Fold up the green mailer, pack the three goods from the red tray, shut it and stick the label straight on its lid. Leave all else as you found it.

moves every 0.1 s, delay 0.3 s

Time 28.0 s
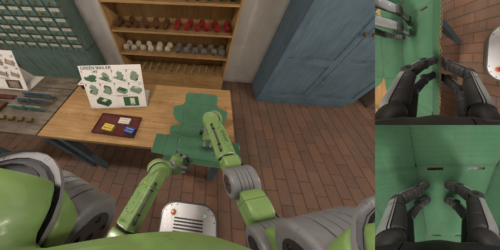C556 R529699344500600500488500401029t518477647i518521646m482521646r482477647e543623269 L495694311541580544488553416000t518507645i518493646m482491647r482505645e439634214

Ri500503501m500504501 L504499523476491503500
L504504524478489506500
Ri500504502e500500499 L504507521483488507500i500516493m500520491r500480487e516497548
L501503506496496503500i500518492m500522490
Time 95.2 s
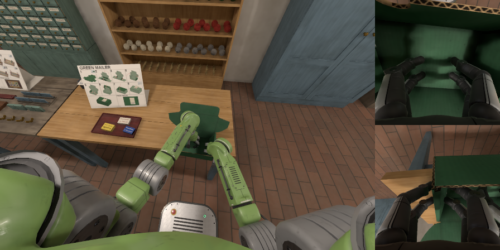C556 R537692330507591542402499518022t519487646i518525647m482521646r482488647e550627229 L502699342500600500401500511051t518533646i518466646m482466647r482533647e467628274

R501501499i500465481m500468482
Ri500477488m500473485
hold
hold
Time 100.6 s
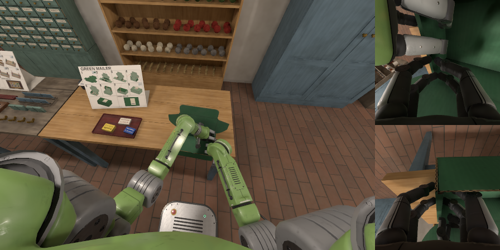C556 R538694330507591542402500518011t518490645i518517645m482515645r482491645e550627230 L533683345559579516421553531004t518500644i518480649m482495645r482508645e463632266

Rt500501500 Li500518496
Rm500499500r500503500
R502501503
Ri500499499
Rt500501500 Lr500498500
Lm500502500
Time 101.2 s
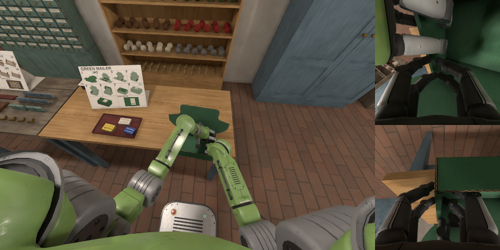C556 R538694330507591542402500518012t518490646i518518646m482515646r482490646e550627230 L533683345559579516421553531007t518502645i518479649m482494645r482508645e463632266

hold
L500518497
L502510496r500498499
L505501496m500503499
L507493496r500497499
R500501500 L506487496
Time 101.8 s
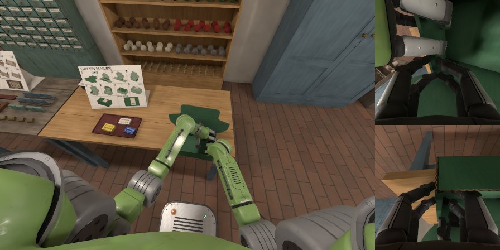C556 R538694330507591542402500518010t518491646i518517645m482515646r482491646e550627230 L533683345559579516421552531006t518502645i518480649m482494646r482508646e463632266

L504488498
L500494498i500506498
hold
Lt500499500
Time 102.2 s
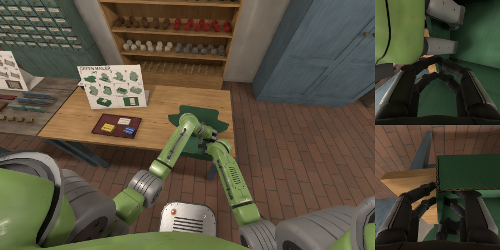C556 R538694330507591542402499518010t518491646i518517645m482515646r482492646e549627228 L535679342556581516419550531000t518504646i518491647m482494646r482508646e463631264

Lm500503499
hold
Rt500503499i500495499m500494498r500506497 L490498501t500501500i500502499m500500499r500499500
Rt500507497i500490497m500489496r500511495 L473494503499500502500t500512501i500491500m500488501r500511501
Rt500509496i500487495m500486494r500514493 L458489501497499505500t500520500i500479499m500476501r500522501
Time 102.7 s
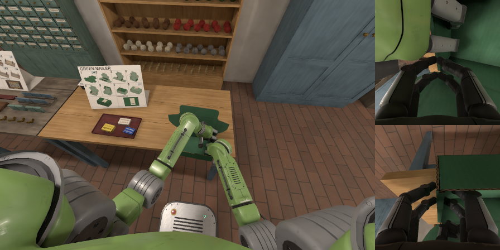C556 R538694330507591542402500518010t518491646i518517645m482515646r482492646e550627229 L535679342556582516419549531000t518504646i518492647m482495646r482508646e463630265

R499499500t500510495i500485494m500483493r500517491 L449484494494498508500t500525500i500476500m500474501r500524501
R497499504t500512494i500483492m500481491r500520489 L445482489492498511500r500517500
R494499510500499500500 L443482488492498513500
R492500516500498500500r500519490 L442485492493497515500
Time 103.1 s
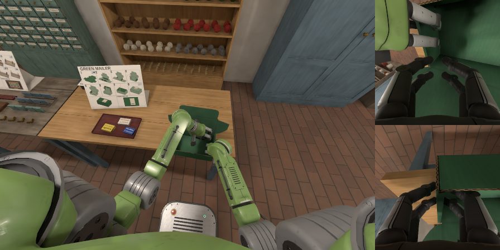C556 R538694330507591542402500518005t518493645i518514645m482514645r482493645e549627229 L522676343552585514416546529025t518520647i518479647m482479647r482522647e460630263

R490500520500498500500i500484493 L442491498494496517500r500501500
R488500522500498500500 L441495504494496518500m500501500r500499500
R488500522500498500500 L441497506495496518500m500501500
R489500521500497500500t500506498i500492497m500490497r500510496 L441497506496496518500
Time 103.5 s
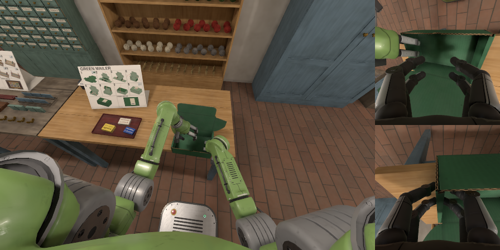C556 R535695335506591542401500516004t518493645i518513644m482513645r482493645e549628234 L497669339534594507408532521050t518533647i518467647m482466647r482534647e456625261

R489500521t501500500i500499500m500500501r500501500 L440497506497496518500
R492500516501498500500t500499500i500501500m500501500r500499500 L453498505497496515500
R496500507t500499500i500501500m500501500r500499500 L475499502
Rt500498499i500502499m500502499r500498499 L492499500
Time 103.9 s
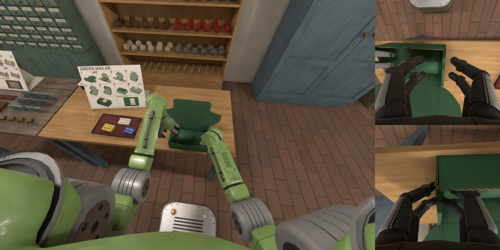C556 R530695345505591541401500512005t518493645i518514645m482514645r482493645e546628243 L471668341509600502401509514050t518533647i518467647m482467647r482533647e455620265

R500500499t500498500i500503500m500503500r500498500 L499499499500500502500
R500499499500500500500t500489500i500509501m500508500r500488500
R500496500499500500500t500489501m500507501r500489501
R500488501495500501500t500492501i500506501
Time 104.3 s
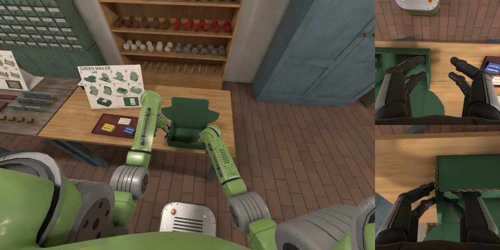C556 R529695348505591542401500511010t518490645i518516644m482516645r482491645e545628247 L461667343500600500401500511050t518533647i518467647m482467647r482533647e454619267

R500476501490500501500t500491501i500509501m500508501r500491501
R500466502486500502500t500488501i500513501m500513501r500487501
R502462502483500502500t500489500m500510500
R513464497485499502500i500505500m500504500
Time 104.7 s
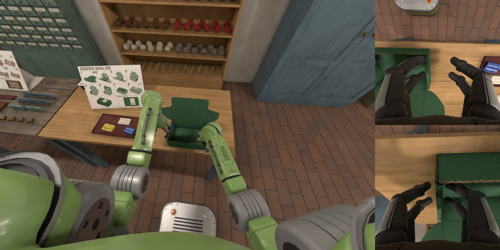C556 R528691348504593537401500511029t518479646i518524646m482523646r482480646e545627249 L461667343498600500401498511050t518533647i518467647m482467647r482533647e454619267

R530471489489497503500i500499500
R545479481493495504500r500498500
R556484475496494504500
R562486473498494504500e518503483 Le500499501
